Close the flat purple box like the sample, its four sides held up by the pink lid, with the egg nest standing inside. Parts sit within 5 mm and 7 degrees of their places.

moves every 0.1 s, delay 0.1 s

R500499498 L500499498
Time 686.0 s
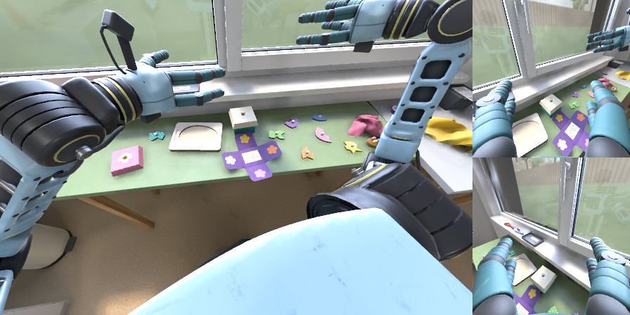C555 R545529367426520564566500575112t519434631i519566631m481566631r481434631e593587301 L475540330548520586587502451112t519566631i519434631m481434631r481566631e396574251

B499497496
B498490486
L501499499 B496481472
B493471459
B490463447
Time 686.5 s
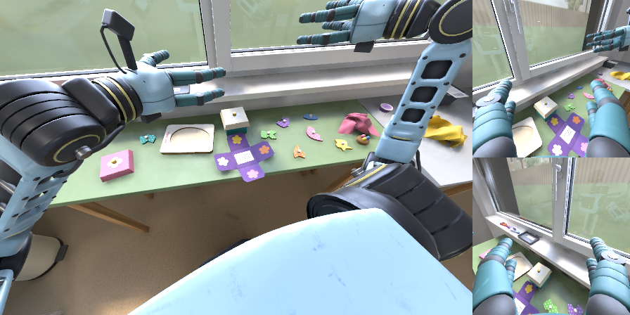C555 R545529367426520565566500575112t519434631i519566631m481566631r481434631e591587302 L476540330548519586587502451112t519566631i519434631m481434631r481566631e396574250

B488456437
R502500499 B486452429
B485449425
B485448424
B485449426
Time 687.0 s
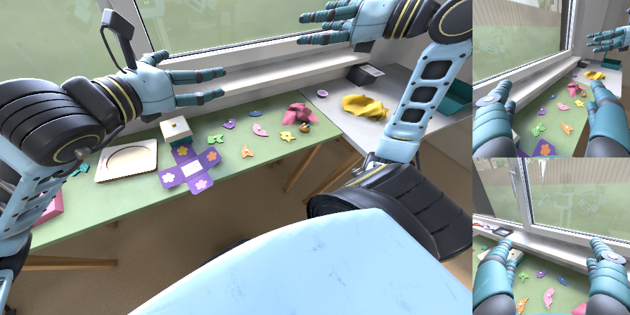C555 R545529367426520564566501575112t519434631i519566631m481566631r481434631e588587302 L475540330548520586587502451112t519566631i519434631m481434631r481566631e393574247

L499500498 B486452429
B487456436
B490462445
B492470456
B495479469
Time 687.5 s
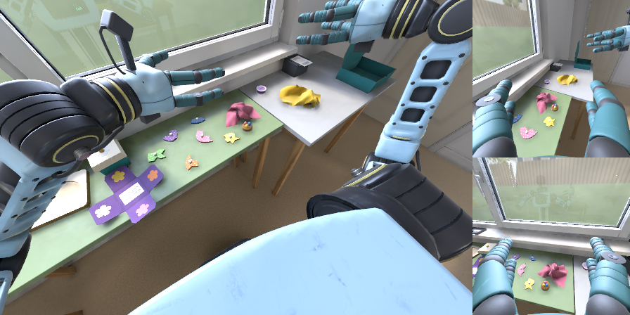C555 R544529367426520564566501575112t519434631i519566631m481566631r481434631e589587301 L475540330547520586587502451112t519566631i519434631m481434631r481566631e393574248

B497489484
hold
hold
hold
hold
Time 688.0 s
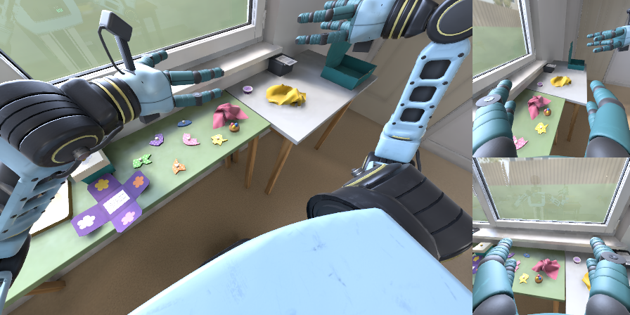C555 R544529367426520564566500575112t519434631i519566631m481566631r481434631e593587301 L475540330548520586587502451112t519566631i519434631m481434631r481566631e396574251

hold
hold
hold
hold
R496502498503499497500t500505500i500495500m500495500r500505500 L495503496497498498500t500495500i500505500m500505500r500495500
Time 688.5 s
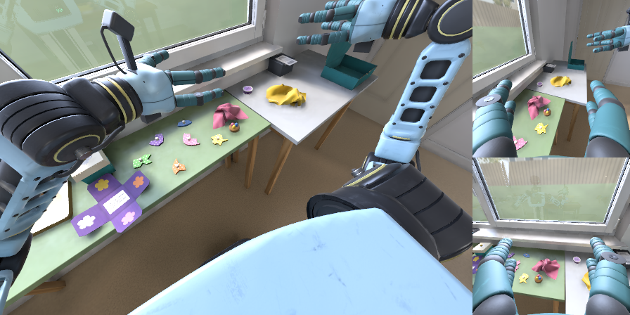C555 R545529367426520564566501575112t519434631i519566631m481566631r481434631e593587301 L475540330548520586587502451112t519566631i519434631m481434631r481566631e396574251

R492505497506497493500 L490508492493497495500
R486510495510495487500t500505500 L481514487488494491500t500495500i500505500m500505500r500495500
R480514493513493482500t500504500i500496500m500496500r500504500 L473520483483491488500t500495500i500505500m500505500r500495500
R474518492517492477500t500504500i500496500m500496500r500504500 L465525479478489484500t500495500i500505500m500505500r500495500
R469521491520490473500t500504500i500496500m500496500r500504500 L459529477474487482500t500495500i500505500m500505500r500495500
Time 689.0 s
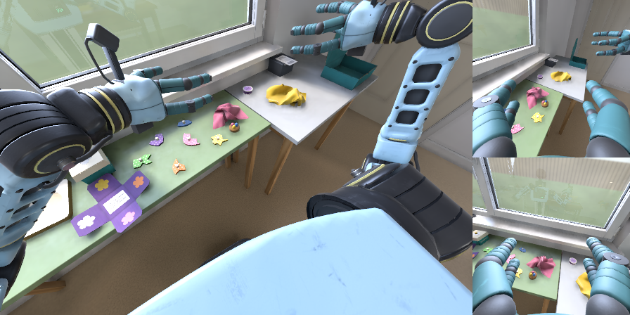C555 R540533366426524563561483578103t519441631i519560631m481560631r481440631e592588300 L469544326544527586590487458102t519559631i519441631m481441631r481559631e394576248

R467523491522489471500t500504500i500496500m500496500r500504500 L455532476472484480500t500496500i500504500m500504500r500496500
R466524491523489470500t500504500i500496500m500496500r500504500 L453534476471482480500t500496500i500504500m500504500r500496500
R465525491523488470500t500504500i500496500m500496500r500504500 L452535477472480480500t500496500i500504500m500504500r500496500
R465525491522487470500t500504500i500496500m500496500r500504500 L451535478472479481500t500496500i500504500m500504500r500496500
R464525493522486470500t500504500i500496500m500496500r500504500 L450535479473477481500t500496500i500504500m500504500r500496500
